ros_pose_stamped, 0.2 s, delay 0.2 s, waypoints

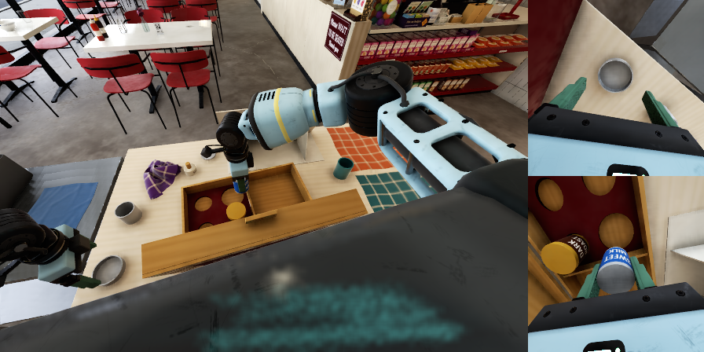R 495 -63 109, -1 0 -100, 100 -9 -1, 49. L 367 370 83, 1 0 -100, 96 27 1, 100. Base. Head -17 52. Camera 105 -22 622, 59 -18 -78, -30 -96 0
right_pose: {position: {x: 0.4947, y: -0.0626, z: 0.1085}, orientation: {x: -0.739, y: -0.674, z: 0.002, w: 0.005}}
right_gripper: {position: 0.0494}
left_pose: {position: {x: 0.3668, y: 0.3700, z: 0.0829}, orientation: {x: 0.603, y: 0.797, z: 0.006, w: 0.005}}
left_gripper: {position: 0.1002}
base: {forward: 0.0000, left: 0.0000, turn_left: 0.000}
head: {pan: -0.301, tilt: 0.900}

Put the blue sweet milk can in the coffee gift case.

right_pose: {position: {x: 0.4911, y: -0.0128, z: 0.1079}, orientation: {x: -0.740, y: -0.673, z: 0.001, w: 0.004}}
right_gripper: {position: 0.0395}
left_pose: {position: {x: 0.3666, y: 0.3700, z: 0.0832}, orientation: {x: 0.608, y: 0.794, z: 0.004, w: 0.005}}
base: {forward: 0.0006, left: -0.0006, turn_left: 0.000}
head: {pan: -0.319, tilt: 0.895}
